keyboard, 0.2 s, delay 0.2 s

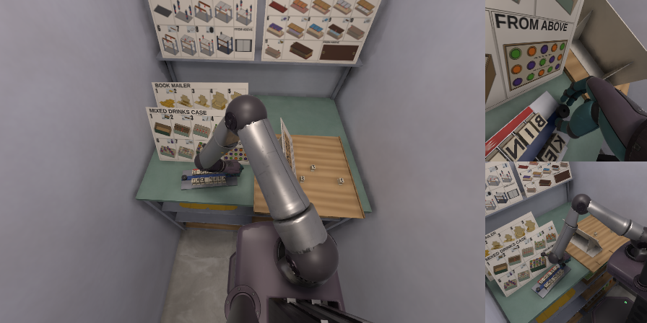R -49 798 442, 3 100 1, 92 -3 38, 33, tips 16 23 124, 24 71 125, 6 71 126, -10 40 65, -22 40 59. Base. Head 3 57. Camera 843, 0 84 54, 100 0 0

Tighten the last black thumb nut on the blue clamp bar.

> q20 x1 little 1 -1 2
